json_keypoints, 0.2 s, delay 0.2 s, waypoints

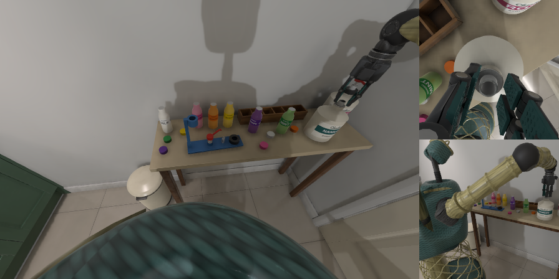R 845 -204 214, -1 0 -100, -26 -97 0, 33. Base. Camera 119 37 536, 58 32 -75, 49 -87 0
{"arm": {"points": [846.1, -204.3, 333.9, 851.9, -178.2, 213.9, 838.0, -229.4, 213.9]}, "base": [0.0, 0.0, 0.000]}

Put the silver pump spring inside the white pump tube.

{"arm": {"points": [814.6, -161.8, 385.7, 816.0, -134.8, 265.8, 811.0, -187.6, 265.6]}, "base": [-0.5, 0.0, 0.000]}
